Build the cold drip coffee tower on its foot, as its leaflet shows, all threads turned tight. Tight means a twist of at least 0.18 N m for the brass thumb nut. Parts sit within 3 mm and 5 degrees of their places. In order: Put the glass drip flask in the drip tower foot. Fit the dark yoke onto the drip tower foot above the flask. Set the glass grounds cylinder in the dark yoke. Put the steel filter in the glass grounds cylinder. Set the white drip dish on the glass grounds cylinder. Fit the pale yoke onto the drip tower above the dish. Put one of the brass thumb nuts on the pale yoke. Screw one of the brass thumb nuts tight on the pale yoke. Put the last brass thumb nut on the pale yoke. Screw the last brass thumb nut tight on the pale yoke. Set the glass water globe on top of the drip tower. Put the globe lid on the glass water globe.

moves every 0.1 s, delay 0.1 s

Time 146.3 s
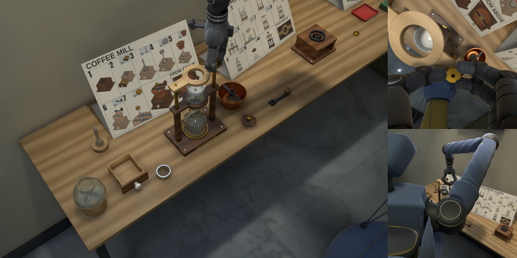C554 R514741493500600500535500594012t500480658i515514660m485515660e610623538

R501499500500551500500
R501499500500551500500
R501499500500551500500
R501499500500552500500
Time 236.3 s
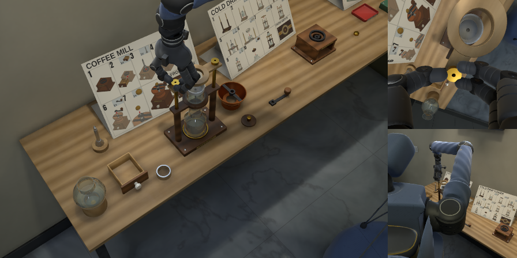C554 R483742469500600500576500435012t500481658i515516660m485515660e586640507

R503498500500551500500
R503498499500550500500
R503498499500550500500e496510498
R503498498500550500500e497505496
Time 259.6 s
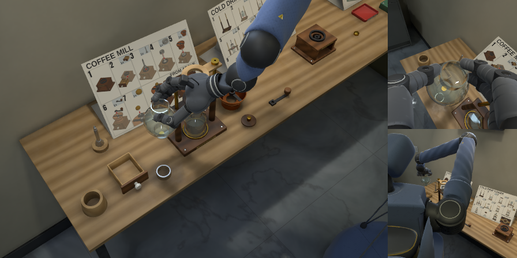C554 R479725438421559515507484599039t500468676i515522675m485537678e594621510

R548469529501510499500
R548469530501509499500
R547469532501509499500e524473516
R546471535501508499500e527474519
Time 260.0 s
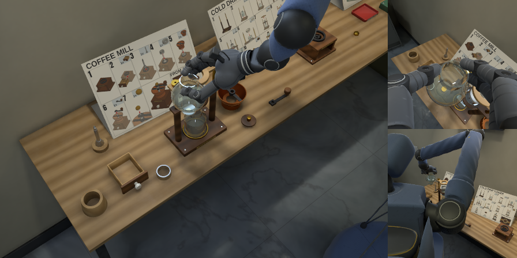C554 R499713451423559524518484597039t500468676i515522675m485537678e604610518

R543472538501507499500e530477524
R536478538501505499500e530486528
R528482536501504499500e528491529
R518489528500503499500e520498524
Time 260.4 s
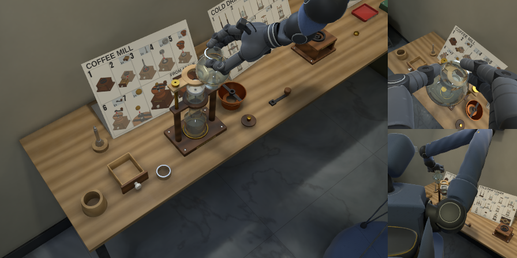C554 R513704466425560529524484596039t500468676i515522675m485537678e614603526

R511492519e514500518
R505496508
R502497501
hold
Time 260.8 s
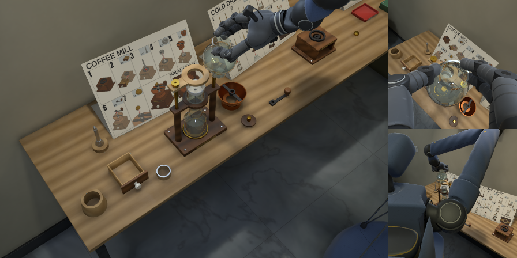C554 R517702473426560530526484595039t500468676i515522675m485537678e621601533

hold
R496499501
R489499504501500500500
R481500506501500499500
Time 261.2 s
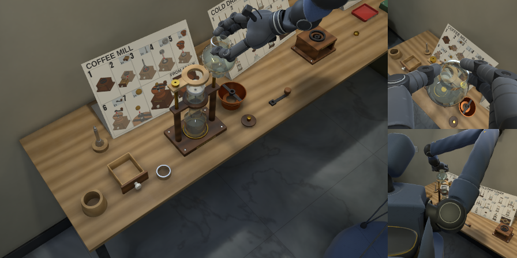C554 R515702474426560531526484595039t500468676i515522675m485537678e621602534

R478501507501500499500
R476501507
R477500507502500500500
R480502507e494509500
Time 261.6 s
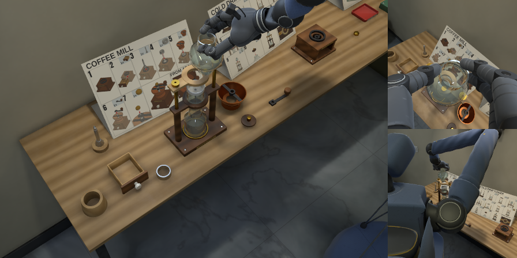C554 R504704478427561532526481595039t500468676i515522675m485537678e618606534

R483505505
R489508502
R495509500t500511498i500499500m500481495
R499510499
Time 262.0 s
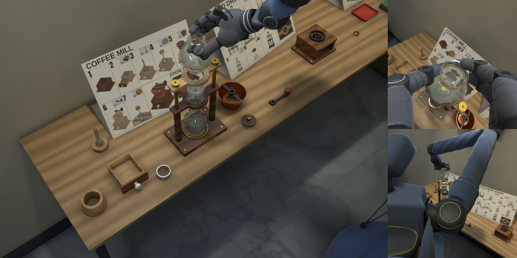C554 R499707480427561532526481595039t500468676i515522675m485537678e616608534

R501509498
R502505498
hold
hold
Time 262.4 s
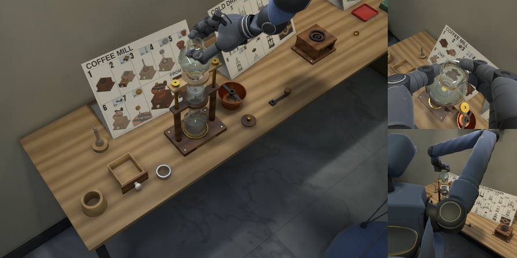C554 R498710480427560532526481595038t500468677i515522675m485537678e614611534

hold
hold
R501499498500500499500t500514496i500501500m500485497
R501500498499500499500
R501501498
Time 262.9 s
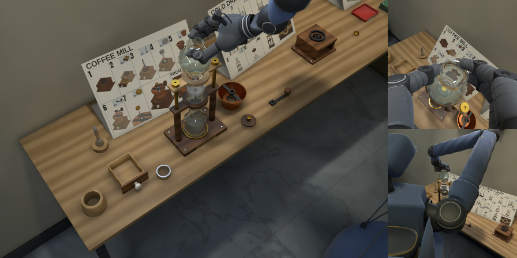C554 R498710480427561532526481595038t500468677i515522675m485537678e614611534

R502503499
R502504499
R501504498
R501503498
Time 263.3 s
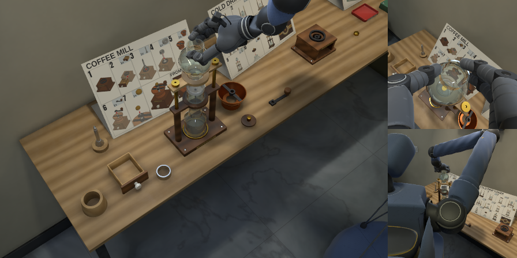C554 R498713480428561532526481595038t500469676i515522675m485538679e614612534

R501503498
R502503498
R502504498
R501504498
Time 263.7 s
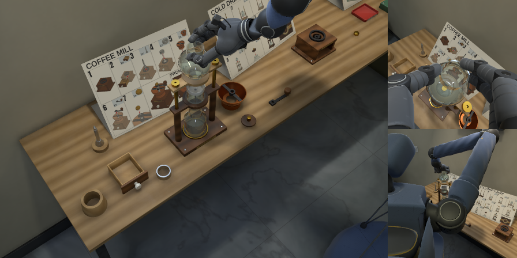C554 R498715480428561532526481595038t500469676i515522675m485538679e613613534

R501504499
R501504499
R501503498
R501502498
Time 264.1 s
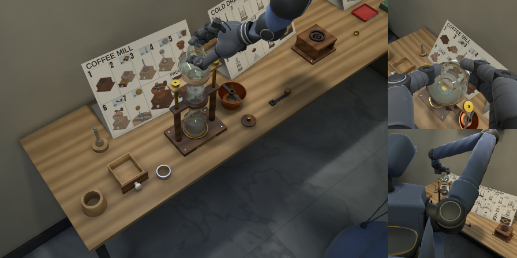C554 R498717480428561532526481595038t500469676i515522675m485538679e612615535

hold
R501498498
hold
R501498499
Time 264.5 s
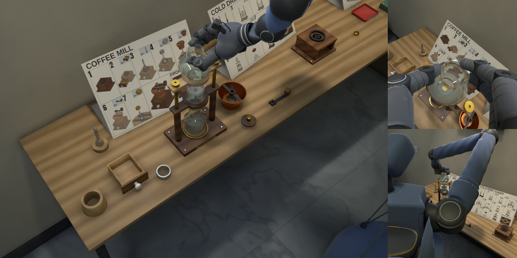C554 R498717480428561532526481595038t500470676i515522675m485538679e612615534

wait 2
R501499498t500510497m500487497
R501500498t500504499m500495499
Rt500499500m500501500
Rt500498500i500502500m500502500
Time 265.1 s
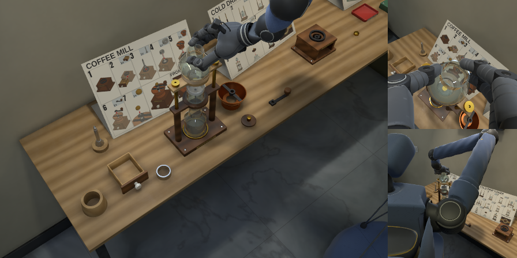C554 R498718480428561532526481595039t500469676i515522675m485539679e612615534

Rt500497500i500504500m500503500
R502498499t500496500i500505500m500504500
R505493497t500489500i500517502m500507500
R510486494t500491500i500521503m500504500
R515480492i500516502m500499499
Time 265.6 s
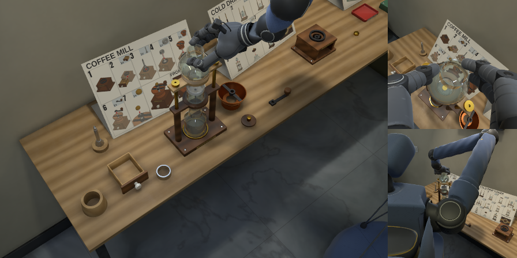C554 R499717479428561532526481595050t500463676i515528675m485544679e612615534

R518478491i500506501m500496499
R518479491i500500501
R517483492m500498500
R517498494i500499500
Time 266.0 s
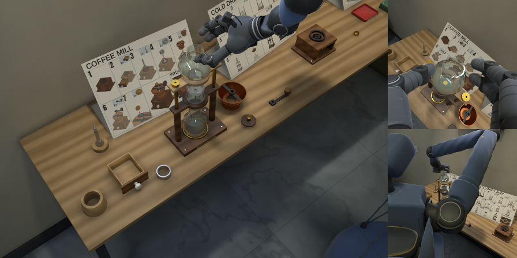C554 R506709477427561531525482595063t500457676i515543678m485543678e616609534

R517512497500499499500e501504505
R520525498499498499500e501512512
R523530499498497499500e502517516
R520526500498497499500
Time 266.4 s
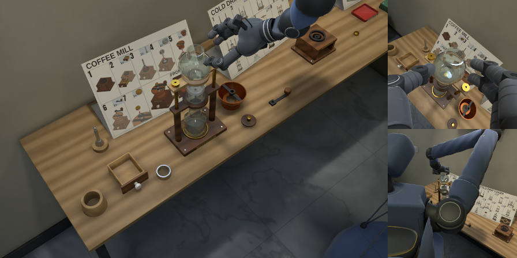C554 R513713475427562530524482595062t500457676i515542678m485542678e617609536

R514517499
R508508498499499499500
hold
hold
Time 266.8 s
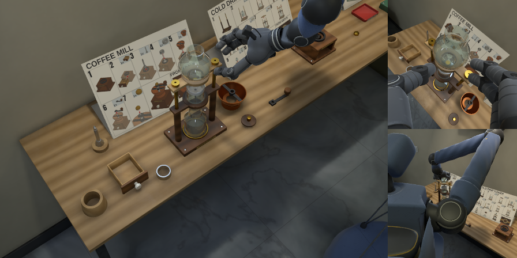C554 R519722476427563526521484596062t500457676i515542678m485542678e617614540

hold
R504505500t500504500i500496500m500496500
R509513501t500512500i500488500m500488500
R516525503500498499500t500504500i500497500m500497500
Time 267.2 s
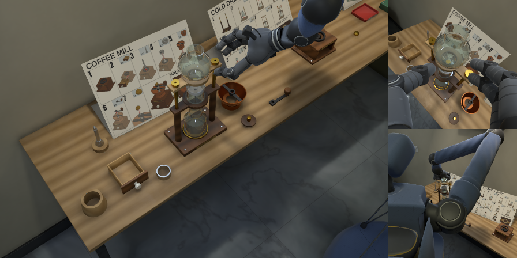C554 R519722476427564526521484596061t500458676i515541678m485541678e617614540

R522536505499497499500t500504500i500497500m500497500e503524519
R529547507499496499500t500503500i500497500m500497500e506532526
R532552508499495498500i500497500m500497500e509539531
R533556508500494498500t500508498i500493499m500493499e510544532
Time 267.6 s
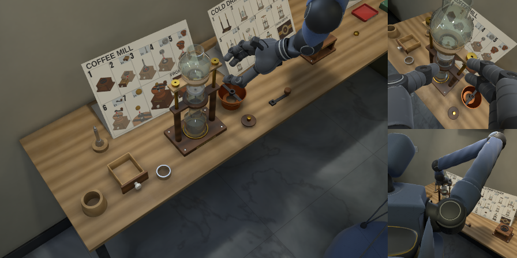C554 R527737478427565523517484597047t500465676i515535678m485535678e618622546

R532554508501495498500t500501500i500499500m500499500e507542526
R533556506504496497500t500505499i500496499m500496499e499540516
R533556506506497496500t500499501i500499500m500499500e490537504
R533556506508498495500t500503500i500497500m500497500e482534494
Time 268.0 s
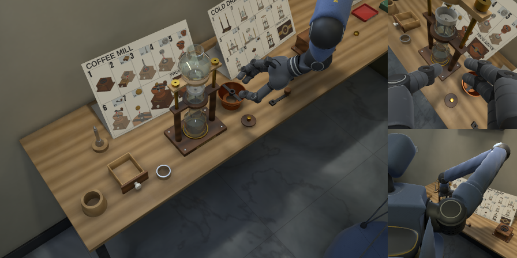C554 R541760482428567520510482598038t500470676i515530678m485530678e618638554

R531554506508499495500t500498501i500500501m500500501e477533487
R529550506507499495500
R525543505506500496500
R519531504504500498500e496535503
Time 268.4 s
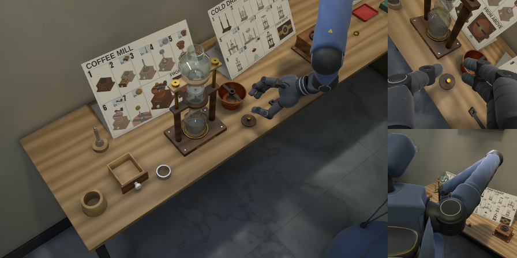C554 R554786486432569525505470595037t500470676i515529678m485529678e608654548

R512519501502500499500e506535513
R506508501e509523514
R503502499e505509507
Re504503505
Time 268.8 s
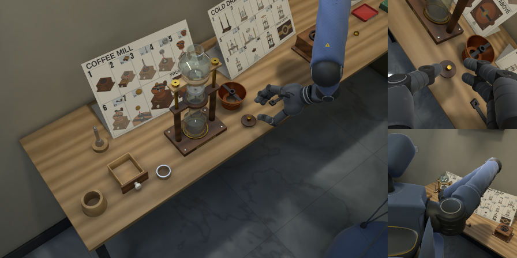C554 R559793487433570527505468594037t500470677i515529678m485529678e608664551

hold
R500499498t500504500i500495500m500495500
R497504501t500505500e512514515
R493511504t500505500i500495500m500494500e522529526
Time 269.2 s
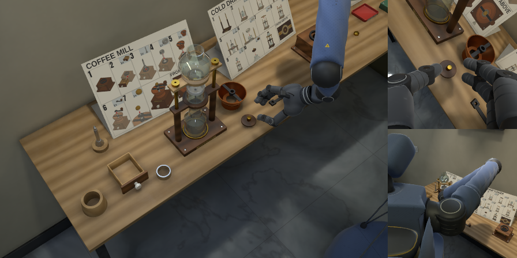C554 R558794487433570527505467594033t500471677i515527678m485527678e609666552

R488521507t500505500i500495500m500495500e533545534
R484528508t500502499i500498499m500498499e531541529
R485527507t500506498i500494498m500495498e521525518
R488521503t500502499i500498499m500498499e512512511
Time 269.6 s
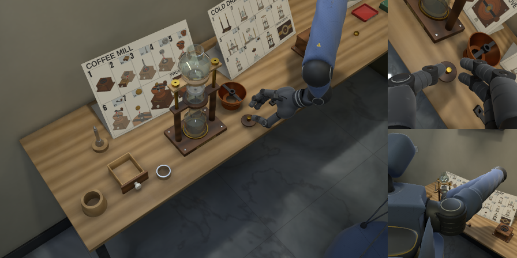C554 R553802490434570528505467594023t500476676i515523678m485522678e617678560

R492514500t500506499i500495499m500495499e511509508
R495510500t500509497i500493498m500492498e512510509
R498504500t500510497i500492498m500492498e510505507
Rt500495502i500503502m500504502e506500504
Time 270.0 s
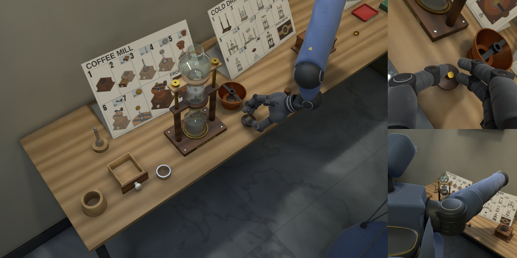C554 R549810492434570528505467594012t500483674i515517676m485517676e620684562

Rt500491504
Rt500489504m500507502
Rt500496502m500503501
Rt500499500m500501500
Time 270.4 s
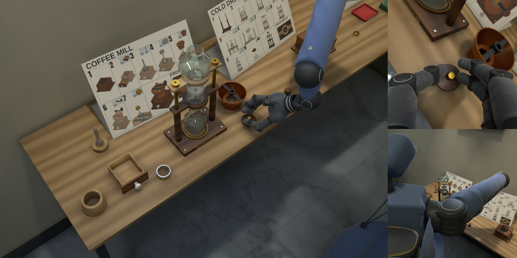C554 R549810492434570527505468594020t500478677i515519678m485520678e621685563

R501499498t500506500i500495500m500495500
R501500498
R502500499t500506500i500495500m500495500
R502500499t500506500i500494500m500495500
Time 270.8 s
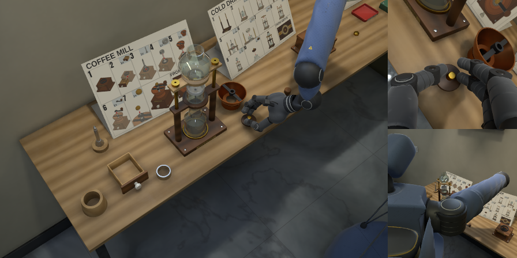C554 R549810492434570527505468594014t500481677i515517678m485518678e621685563

Rt500506500i500495500m500495500
Rt500501500i500494500m500499500
Ri500494500
Rt500505498i500498499m500495498
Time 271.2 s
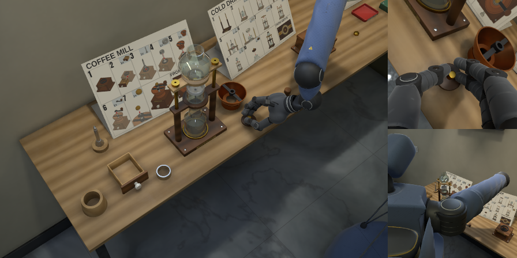C554 R549811492433570527505468594006t500485678i515511678m485516679e621685563

Rt500507497i500498498m500493497
Rt500505498i500501499m500495498
Rm500494499
Rt500504499i500501500m500494498
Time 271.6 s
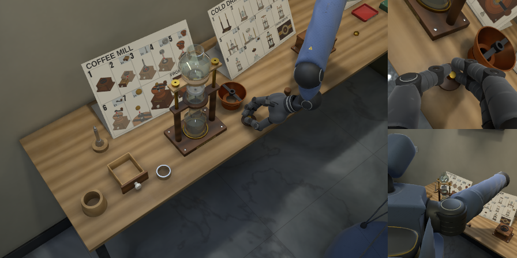C554 R549811492434570527505468594003t500486677i515508677m485516679e621685563

hold
R501494499
R501487499
R500474495
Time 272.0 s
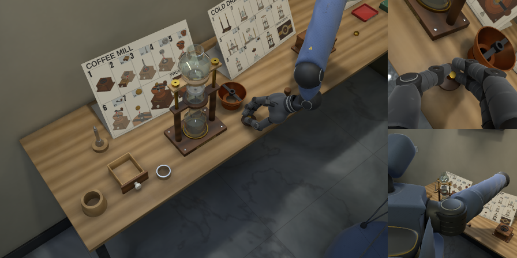C554 R549810492434570527505468595003t500486677i515508677m485516679e621684564

R498461490501499500500
R495448484501499500500t500505498i500499500
R494441479501498500500m500493498e484466487
R491435477501498500500t500506498e485458484
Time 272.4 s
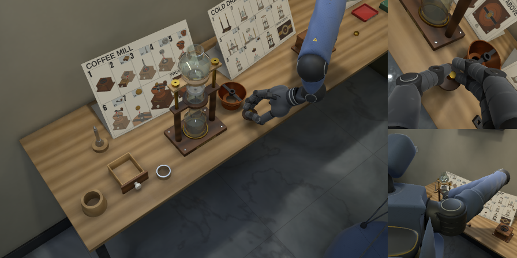C554 R549797489433570526503468595003t500486677i515508677m485516679e620678562

R489433478501498500500e487455485
R486432480e491453486
R484434483501499500500e496455489
R480434486e500455490
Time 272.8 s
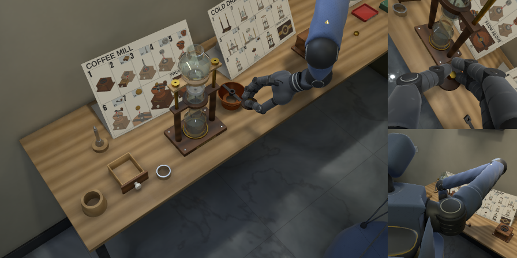C554 R544770481432569524500468595002t500487677i515508677m485516679e614660556

R477434489
R476435491500501500500
R475435493500502500500
R474436493501503500500e503466490
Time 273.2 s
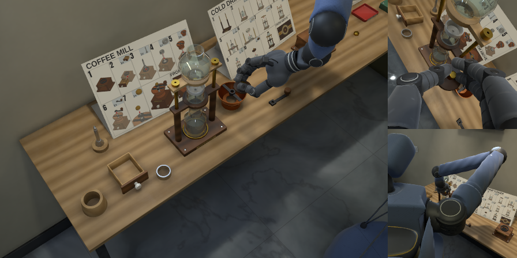C554 R535744476432569524500467595002t500487677i515508677m485516679e615642552

R473435492501503500500e503464488
R475439492500503500500e506457484
R479447492e510446479
R483456493e513444476
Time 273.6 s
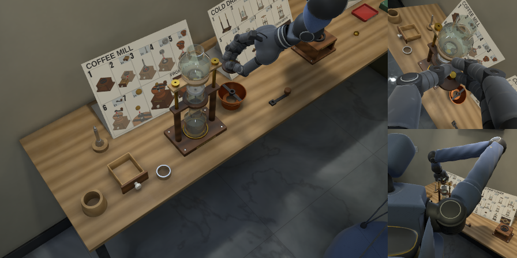C554 R523716474433570527504468595002t500487677i515508677m485516679e618619544

R487468495501501500500e512453479
R492481497e509472487
R497491498e504489496
Re501500502
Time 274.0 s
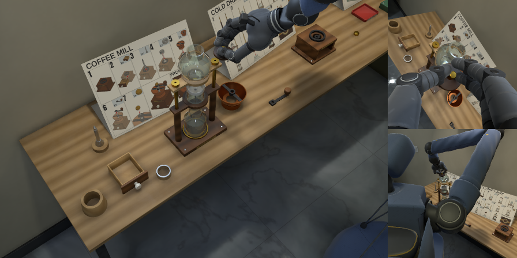C554 R518705472434570528505467594002t500487677i515508677m485516679e621605537

hold
hold
hold
hold
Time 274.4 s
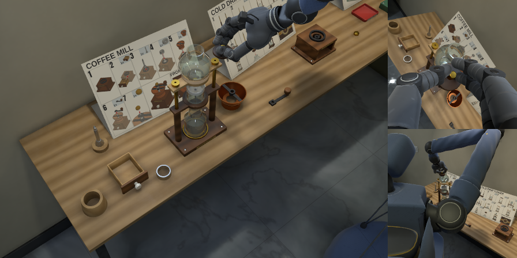C554 R518705473434570528505467594002t500487677i515508677m485516679e621604536

R501498497
hold
hold
hold
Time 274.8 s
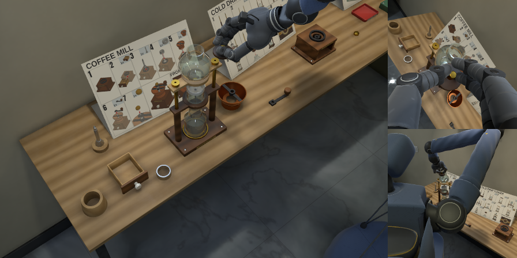C554 R518704472434570528505467594002t500487677i515508677m485516679e621604536

R495499501e502496499
R488498503e501497499
R481498505e499503501
R478499507e497509505
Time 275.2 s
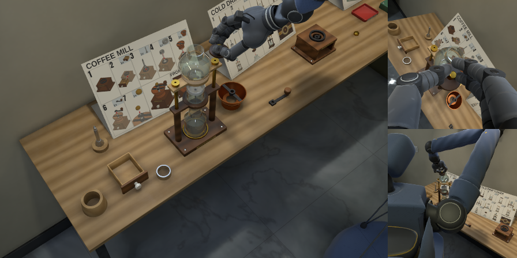C554 R513704474434570528505467594002t500487677i515508677m485516679e621603535

R476499509e496511505
R476498509e495510504
R477499508
R480499506
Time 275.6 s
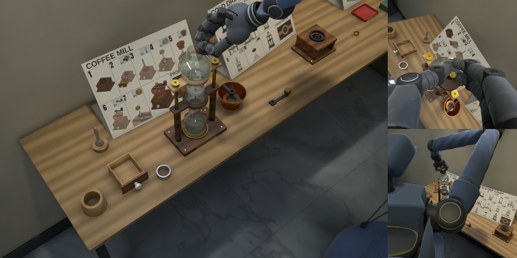C554 R503705478434570528505467594002t500487677i515508677m485516679e619606535

R486502504
R492504502t500504499m500492497
R497505500
R500506499
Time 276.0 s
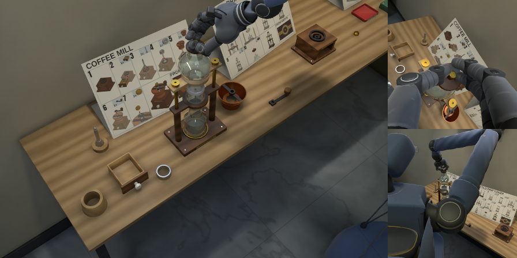C554 R498707480434570528505467594002t500487677i515508677m485516679e617608535

R502506498500500501500
R502506498
hold
hold
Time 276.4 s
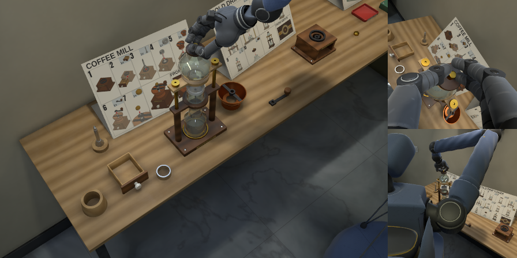C554 R498710480434569528505467594002t500487677i515508677m485516679e616610536

hold
hold
hold
hold
